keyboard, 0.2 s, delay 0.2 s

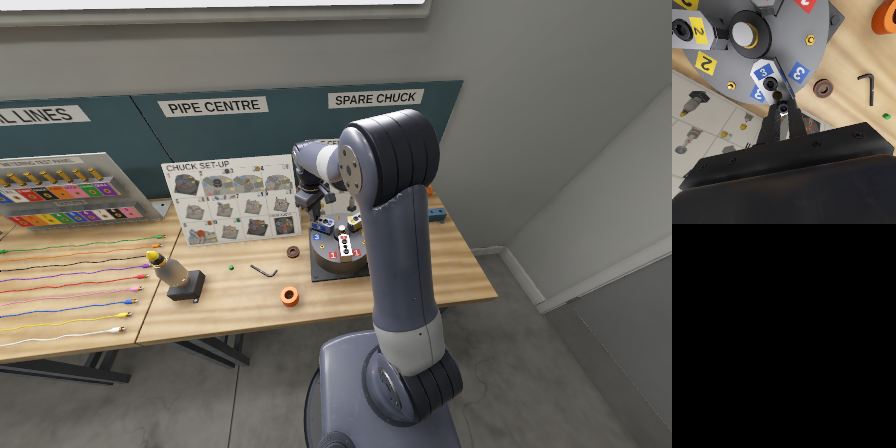R -68 546 494, 0 100 -1, -55 -1 -83, 14. Base. Head -5 50. Camera 699, 0 77 64, 100 0 0

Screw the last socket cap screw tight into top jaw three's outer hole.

> x13
